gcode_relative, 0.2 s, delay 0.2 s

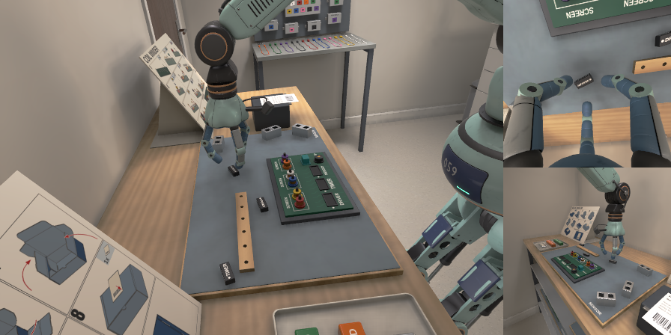R 600 -44 63, 0 0 -100, 62 78 0, 50, tips 0 -33 147, 29 16 147, -29 17 147. Base. Camera 567 591 417, -1 -85 -52, -99 7 -9

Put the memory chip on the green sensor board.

G91 G1 X0.9 Y0.0 Z-14.6 A0.0 B0.1 C0.3 S18.8
M100 (thumb) 0.0 6.4 0.2
M100 (index) -4.6 -2.8 0.2
M100 (middle) 4.1 -2.8 0.2
